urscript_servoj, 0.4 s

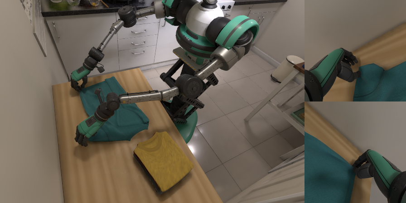R joints 75 37 -86 72 40 -41 55, 679 -188 809, 14 3 -99, 99 2 14, 0, tips 12 47 121, 17 59 126, 4 56 126, -12 50 122, -27 51 110. L joints 63 4 -36 41 11 -49 30, 746 122 822, 14 1 -99, -99 -5 -14, 29, tips 15 -25 124, 21 -68 125, 4 -69 125, -12 -70 122, -28 -71 110. Torso joints 249. Base. Camera 749 517 1485, -43 -49 -76, -82 56 11
servoj([1.3055, 0.6515, -1.5067, 1.2614, 0.7035, -0.7174, 0.9653]) # right
rq_move(255) # right
set_thumb([0.012, 0.047, 0.121]) # right
set_index([0.017, 0.059, 0.126]) # right
set_middle([0.004, 0.056, 0.126]) # right
set_ring([-0.012, 0.050, 0.122]) # right
set_little([-0.027, 0.051, 0.110]) # right
servoj([1.0955, 0.0752, -0.6306, 0.7218, 0.1914, -0.8621, 0.5181]) # left
rq_move(179) # left
set_thumb([0.015, -0.025, 0.124]) # left
set_index([0.021, -0.068, 0.125]) # left
set_middle([0.004, -0.069, 0.125]) # left
set_ring([-0.012, -0.070, 0.122]) # left
set_little([-0.028, -0.071, 0.110]) # left
set_torso([0.249])
set_base([0.000, 0.000, 0.0000])

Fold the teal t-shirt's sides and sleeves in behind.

servoj([1.3044, 0.6516, -1.5067, 1.2636, 0.7008, -0.7189, 0.9678]) # right
set_thumb([0.019, 0.070, 0.109]) # right
set_index([0.019, 0.038, 0.117]) # right
set_middle([0.005, 0.045, 0.121]) # right
servoj([1.0245, 0.1760, -0.5977, 0.9653, 0.2887, -1.0330, 0.4254]) # left
rq_move(172) # left
set_thumb([0.015, -0.024, 0.124]) # left
set_index([0.021, -0.069, 0.125]) # left
set_little([-0.028, -0.072, 0.110]) # left
set_base([0.000, 0.000, 0.0003])
